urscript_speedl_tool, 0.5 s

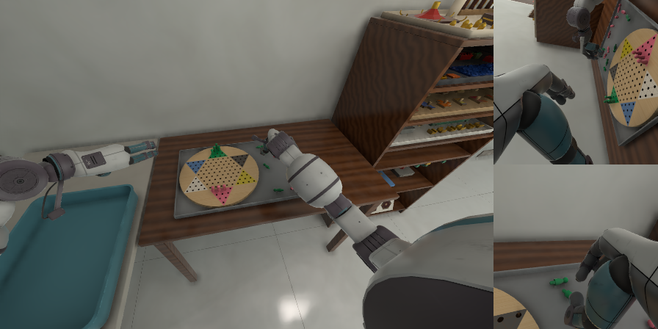R 90 612 701, -28 90 33, 40 -20 90, 9, tips 24 38 133, 26 79 135, 9 54 93. L -373 417 422, -10 66 75, -92 22 -32, 119, tips 21 14 152, 30 -130 154, 6 -130 154. Base. Camera 684, 0 72 69, 100 0 0

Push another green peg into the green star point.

speedl(in_tool([-0.060, 0.009, 0.036, -0.05, 0.23, 0.69]), a=5) # right
rq_move(236) # right
set_thumb([0.000, 0.000, 0.000]) # right
set_index([0.000, 0.000, 0.000]) # right
set_middle([0.000, 0.000, 0.000]) # right
speedl(in_tool([0.000, 0.000, 0.000, 0.00, 0.00, 0.00]), a=5) # left
rq_move(0) # left
set_thumb([0.000, 0.000, 0.000]) # left
set_index([0.000, 0.000, 0.000]) # left
set_middle([0.000, 0.000, 0.000]) # left
set_base([0.000, 0.000, 0.000])
